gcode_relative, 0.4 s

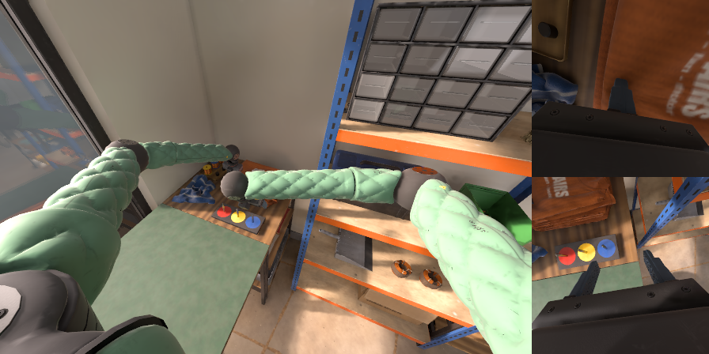R 623 243 269, 50 -9 -86, -6 -100 7, 76. L 940 521 84, 15 13 -98, -6 -99 -14, 0. Base. Head 19 39. Camera 148 35 834, 73 25 -64, 33 -95 0

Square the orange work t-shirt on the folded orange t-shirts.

T2 G91 G1 X-0.4 Y0.1 Z-4.4
